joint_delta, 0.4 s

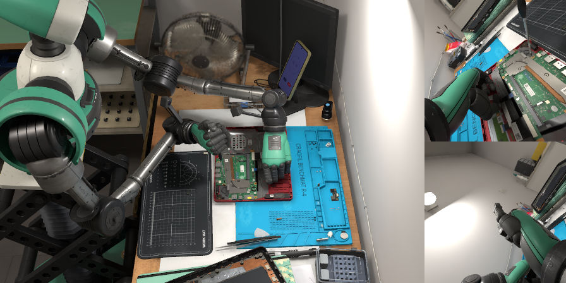R joints 20 -1 -57 90 75 96 -3, 471 -21 224, 92 -3 39, -9 -99 14, 0, tips 54 100 77, 23 46 56, 5 45 53, -13 42 46, -29 41 43. L joints 53 4 -34 57 60 -81 -68, 555 -10 10, 0 1 -100, 6 100 1, 1, tips 18 -35 106, 18 -59 108, 7 -44 74, -10 -40 65, -21 -39 59. Torso joints 226. Base. Camera 439 -1183 1246, -2 73 -68, 100 -3 -6

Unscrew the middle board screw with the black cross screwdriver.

R492517493512506483516500t501500500i500502499m500502499r500502499l500501499 L500498498491497504497502t500500500i499497504m500500501r500500500l501501499 B500500500
